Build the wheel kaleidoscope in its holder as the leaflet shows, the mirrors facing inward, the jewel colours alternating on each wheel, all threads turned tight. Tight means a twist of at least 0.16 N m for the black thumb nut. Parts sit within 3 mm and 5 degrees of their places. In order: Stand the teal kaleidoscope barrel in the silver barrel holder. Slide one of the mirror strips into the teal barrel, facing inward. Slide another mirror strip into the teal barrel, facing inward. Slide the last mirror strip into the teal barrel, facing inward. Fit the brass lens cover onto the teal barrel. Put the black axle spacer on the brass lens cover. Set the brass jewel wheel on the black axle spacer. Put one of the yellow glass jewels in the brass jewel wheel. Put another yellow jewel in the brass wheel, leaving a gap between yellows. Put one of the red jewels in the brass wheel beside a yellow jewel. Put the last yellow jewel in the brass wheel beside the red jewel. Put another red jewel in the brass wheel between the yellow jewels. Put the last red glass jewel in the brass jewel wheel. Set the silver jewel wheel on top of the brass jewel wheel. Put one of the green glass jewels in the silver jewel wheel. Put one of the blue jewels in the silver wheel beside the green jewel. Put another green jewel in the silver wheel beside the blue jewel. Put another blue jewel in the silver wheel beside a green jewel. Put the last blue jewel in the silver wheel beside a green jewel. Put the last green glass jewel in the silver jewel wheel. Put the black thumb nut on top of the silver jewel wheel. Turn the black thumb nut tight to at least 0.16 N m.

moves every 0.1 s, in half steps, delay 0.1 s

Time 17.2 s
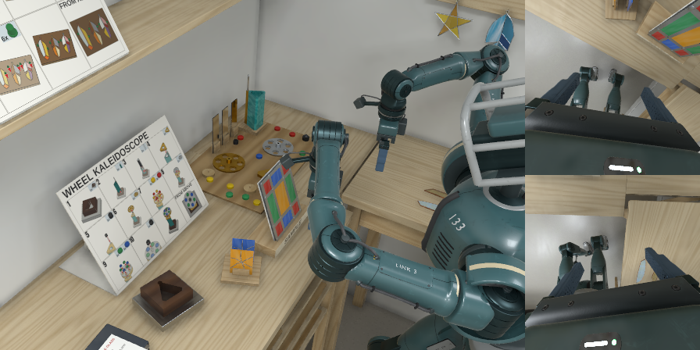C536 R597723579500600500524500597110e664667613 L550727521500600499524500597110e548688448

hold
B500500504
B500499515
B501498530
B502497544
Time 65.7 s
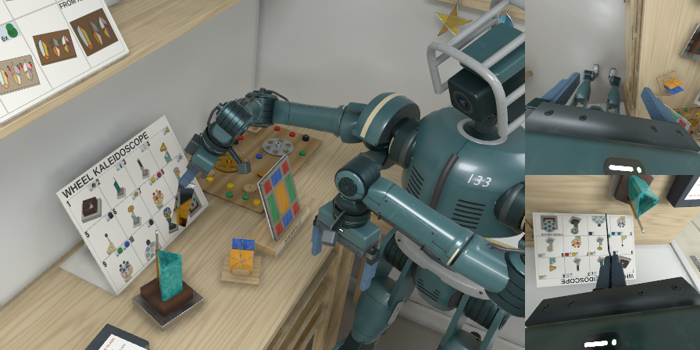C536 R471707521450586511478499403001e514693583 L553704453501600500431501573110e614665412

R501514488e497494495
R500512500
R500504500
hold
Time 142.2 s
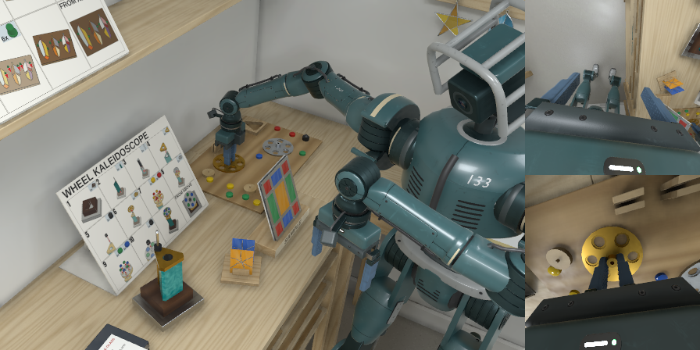C536 R494782647499600498551502586017e555691623 L553704453501600500431500573110e614665412

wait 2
R500484502
R500464500
R500432498
R498404493
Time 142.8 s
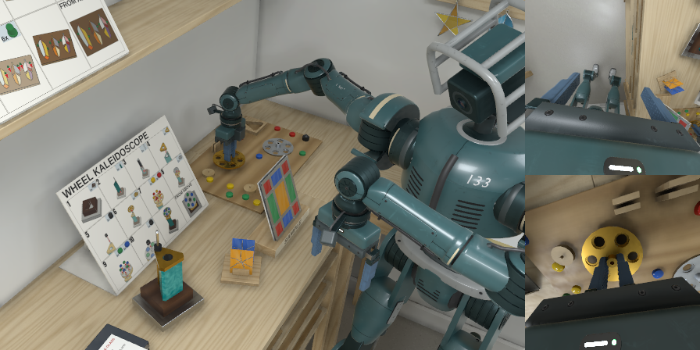C536 R494776647499600498551502586017e557689624 L553704453501600500431501573110e614665412

R493396471500498500500
R485406445500496500500
R478428416500492500500
R474446397500490500500
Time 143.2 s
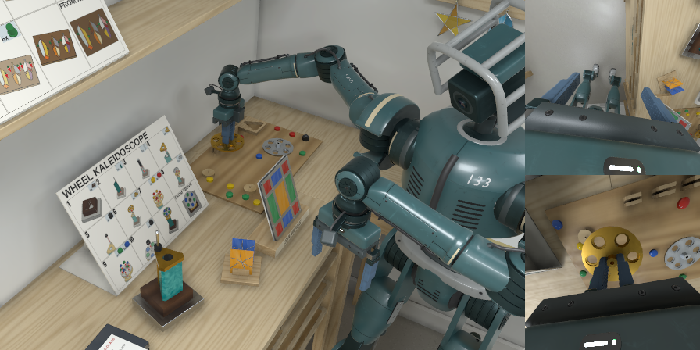C536 R492755639499600499549502587017e562679625 L553704453501600500431501573110e614665412

R472456390500490500500
R472456388498490500500
R472456388498490500500
R472456388500490500500e462506486
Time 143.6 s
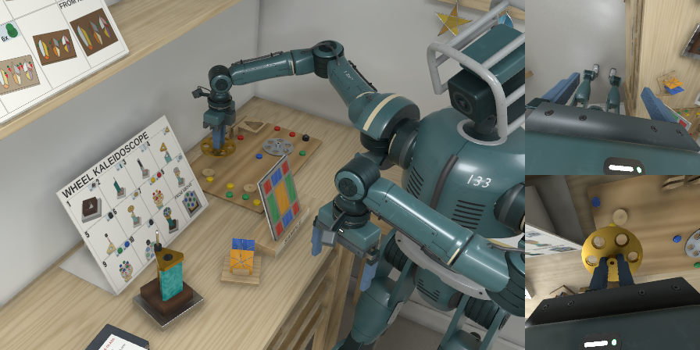C536 R486744614499600499542501591017e559675624 L553704453501600500431501573110e614665412

R472458390500490500500e455514483
R472456390500490500500
R472454390500490500500
R472456390498490500500
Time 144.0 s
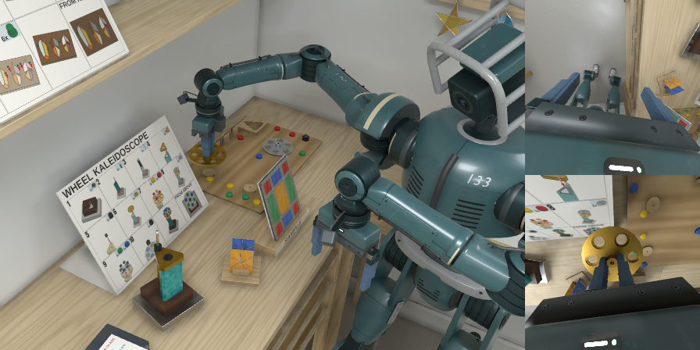C536 R479735590500600499535501594017e549677620 L553704453501600500431501573110e614665412

R472456388498490500500
R472458390500490502500
R472466388500490502500
R471472384500490500500
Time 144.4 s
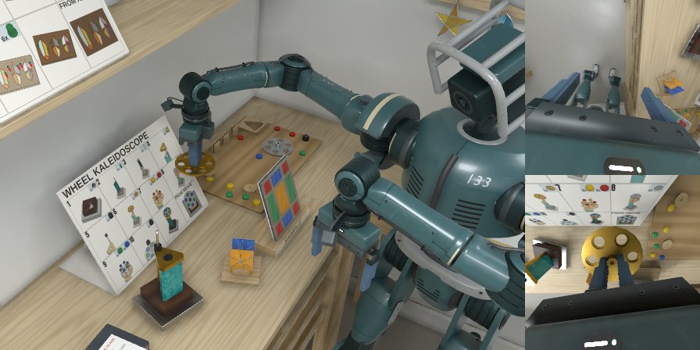C536 R473725566500600499527501596017e535680611 L553704453501600500431501573110e614665412

R469482383500490500500
R471492384498490500500
R473496386500490500500
R473498392500490502500e453506414
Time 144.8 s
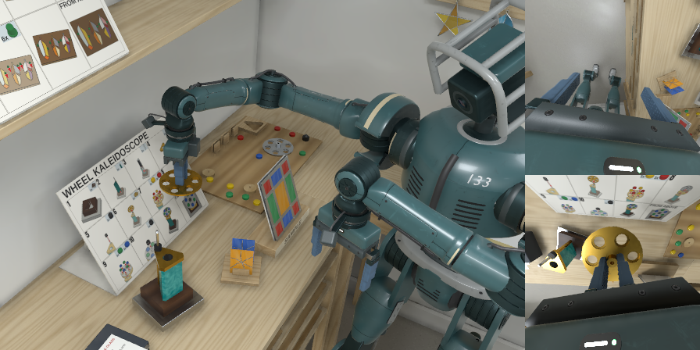C536 R466722540501600499520501598017e519685593 L553704453501600500431501573110e614665412

R477502410500492502500e465498425
R482504430500494502500
R491510461
R498516485
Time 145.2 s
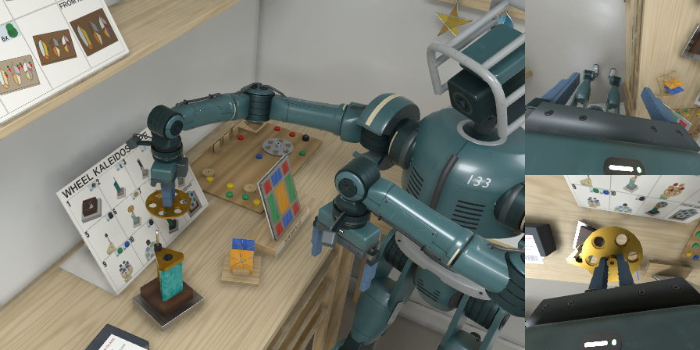C536 R462723522500600499514501599017e511686576 L553704453501600500431501573110e614665412

hold
R500502502
hold
hold
hold
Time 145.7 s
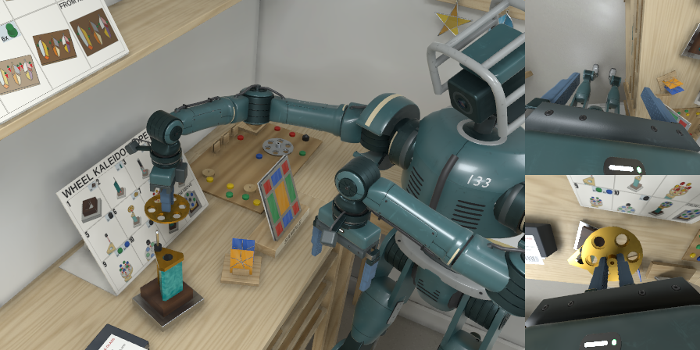C536 R461725521500600499514501599017e511686575 L553704453501600500431501573110e614665412

R498500483
R493500463
R489500446500498500500
R486500439
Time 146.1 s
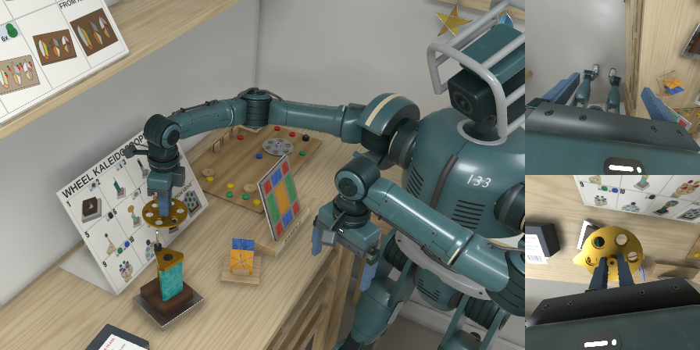C536 R460725516500600499514501599017e510686571 L553704453501600500431501573110e614665412

R487498443
R491498454
R494502474498500501500
R499508489
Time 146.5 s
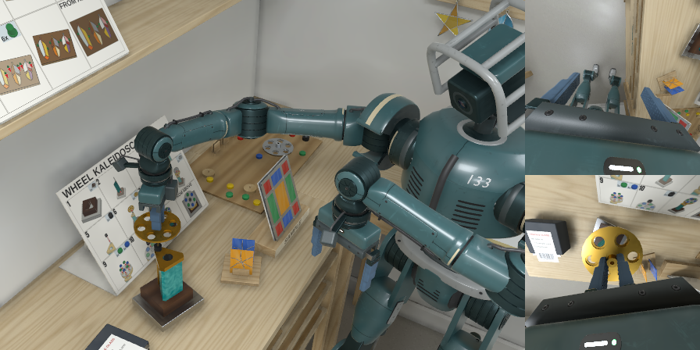C536 R458725505500600499513501599017e507686559 L553704453501600500431501573110e614665412

R500512498
R500512500
hold
hold
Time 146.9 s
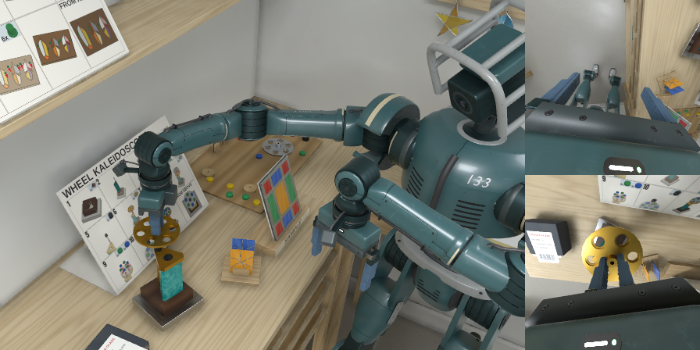C536 R457728504500600498514502599017e507687559 L553704453501600500431501573110e614665412

hold
R500514500
R500530500
R502542500
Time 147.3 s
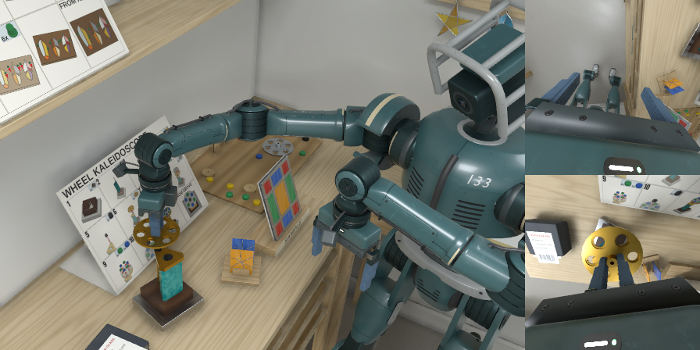C536 R457729504499600498514502599017e507688559 L553704453500600500431500573110e614665412

R500558500
R500566500
R500574502503500495510
hold
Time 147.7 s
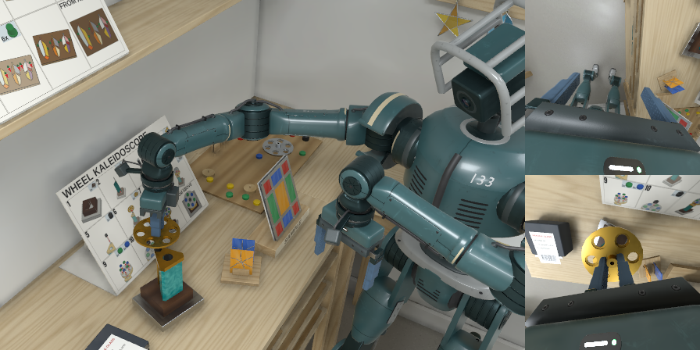C536 R457729504497600496514504599017e508689559 L555704453500600500431500573110e614665412

R490510498500500498500
R490510500500500498500 L488504499
hold
R504500501500500500490
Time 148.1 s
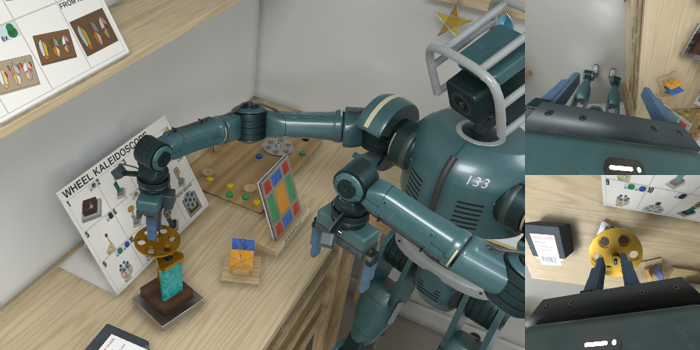C536 R455731503498600496513504599027e508689559 L553705453501600500431501573110e614665412

hold
hold
R500486502502500499509
R503470513504500499515
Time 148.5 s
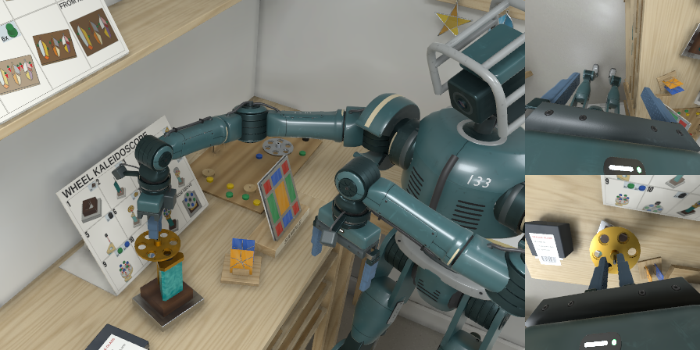C536 R456730504498600497513504599017e508689559 L553704453501600500431501573110e614665412

R516472545
R529484583502498500500
R535490606
R538488613500496498500
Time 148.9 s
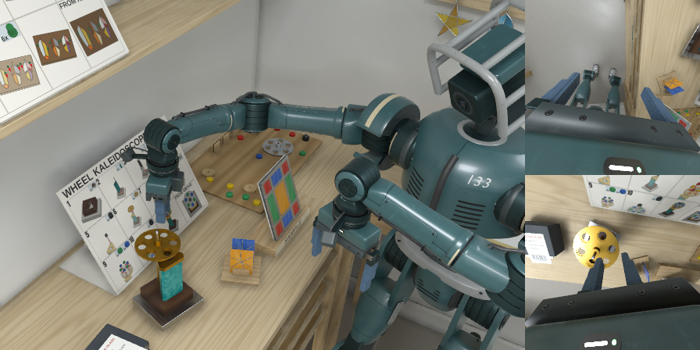C536 R460725516497600499513502599032e509688568 L553704453501600500431500573110e614665412

R540490613
R540492613500496498500
R539494615
R539496615499496498500
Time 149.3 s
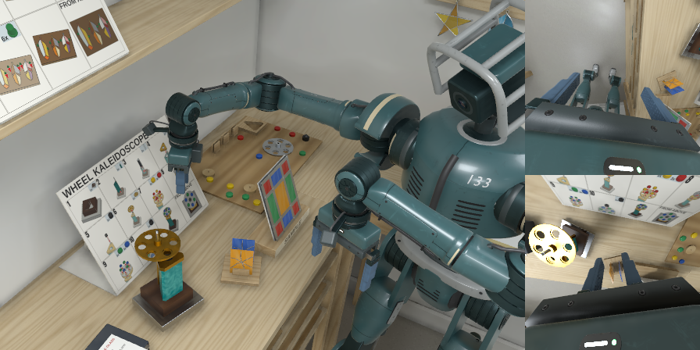C536 R469723541498600499510501599032e518686592 L553704453501600500431500573110e614665412

R540498613
R540500613500498498500
R538508613500496498500e579478565
R538518611e583484558
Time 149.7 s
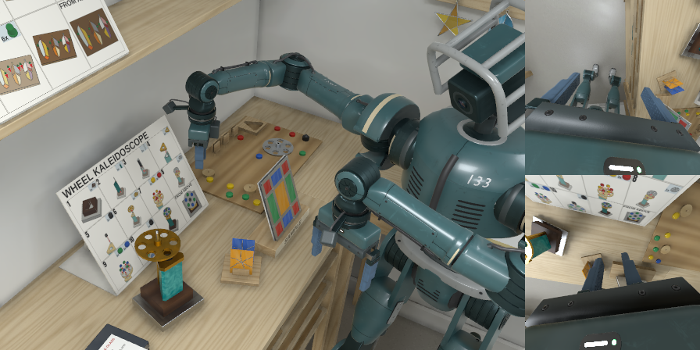C536 R478723566498600498508502600032e535680611 L553704453501600500431500573110e614665412

R537536606500498498500e577482546
R535552601502496499500e571482536
R532564597e563488528
R531570590500498498500e554494522
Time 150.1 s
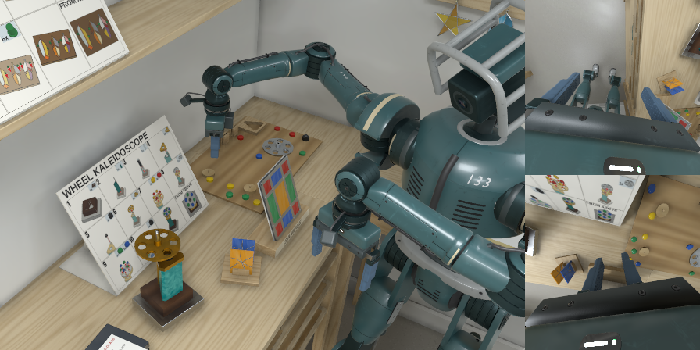C536 R486732589499600499505502600032e552676621 L553704453501600500431500573110e614665412

R530572588500496500500e549502518
R529572583500496500500
R524566570
R519560556
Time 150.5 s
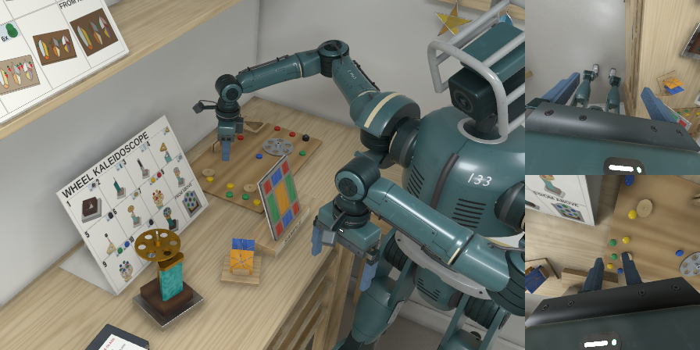C536 R493748608499600498503502600032e563675625 L553704453501600500431500573110e614664412

R511556538500498500500
R507556522
R503556511
R503558505
